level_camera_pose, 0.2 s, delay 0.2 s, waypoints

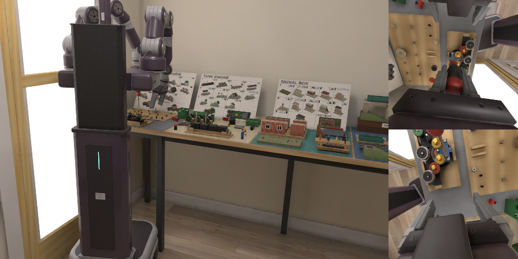R -212 395 2014, -28 95 11, 38 0 92, 94. L -326 302 2062, -1 100 -1, -50 -1 -87, 30. Base. Camera 507, 1 26 97, 100 -3 0
R447599753472595511538500592094 L418576766499600499450499413030 B500500500

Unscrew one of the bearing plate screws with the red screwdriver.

R447598753471595511537501593094 L418576766499600499414499448021
